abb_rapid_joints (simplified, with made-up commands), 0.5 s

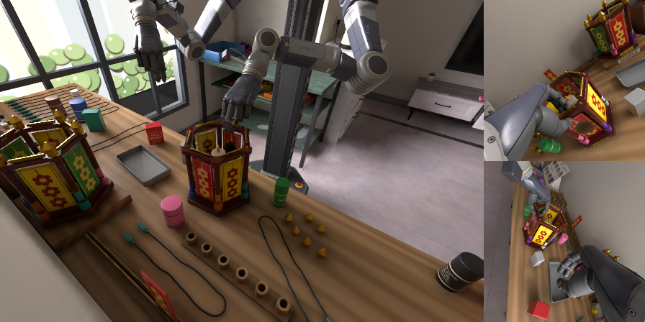R joints 43 46 -35 90 55 -96 -33, 529 -245 1052, 0 0 -100, 71 71 0, 8, tips 15 36 124, 24 58 126, 7 58 125, -10 40 66, -21 39 60. L joints 22 52 -81 92 9 -77 66, 559 30 975, 19 0 -98, -98 0 -19, 11, tips 15 -34 124, 24 -60 126, 7 -61 125, -10 -43 56, -22 -41 51. Torso joints 667. Base. Camera 1040 301 1307, -69 -34 -64, -47 88 4
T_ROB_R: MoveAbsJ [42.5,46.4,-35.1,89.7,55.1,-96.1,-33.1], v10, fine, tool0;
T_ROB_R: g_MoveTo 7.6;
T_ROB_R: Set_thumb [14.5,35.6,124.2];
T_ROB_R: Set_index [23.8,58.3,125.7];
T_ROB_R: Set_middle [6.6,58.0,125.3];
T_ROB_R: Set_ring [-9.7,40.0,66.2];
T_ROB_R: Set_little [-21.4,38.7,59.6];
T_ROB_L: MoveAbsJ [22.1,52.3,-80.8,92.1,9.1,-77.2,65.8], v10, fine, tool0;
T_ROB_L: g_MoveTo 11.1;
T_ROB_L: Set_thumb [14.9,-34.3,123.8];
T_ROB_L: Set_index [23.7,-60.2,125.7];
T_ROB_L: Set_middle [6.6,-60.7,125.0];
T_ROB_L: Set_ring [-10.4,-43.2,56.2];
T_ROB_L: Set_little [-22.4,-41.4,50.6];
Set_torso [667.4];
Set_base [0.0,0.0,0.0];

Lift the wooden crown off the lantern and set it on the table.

T_ROB_R: MoveAbsJ [42.6,46.4,-35.1,89.8,55.1,-96.1,-33.1], v10, fine, tool0;
T_ROB_R: g_MoveTo 7.7;
T_ROB_R: Set_thumb [14.7,35.1,124.2];
T_ROB_R: Set_index [23.8,58.4,125.7];
T_ROB_R: Set_middle [5.9,58.6,125.6];
T_ROB_R: Set_little [-21.4,39.1,59.5];
T_ROB_L: MoveAbsJ [22.2,52.4,-80.6,92.9,9.1,-77.9,65.7], v10, fine, tool0;
T_ROB_L: g_MoveTo 0.0;
T_ROB_L: Set_thumb [17.4,-55.3,115.7];
T_ROB_L: Set_index [21.5,-48.5,121.3];
T_ROB_L: Set_middle [6.0,-52.1,120.8];
T_ROB_L: Set_ring [-10.5,-42.8,56.0];
T_ROB_L: Set_little [-22.1,-41.4,50.4];
Set_base [-0.1,-0.1,0.0];
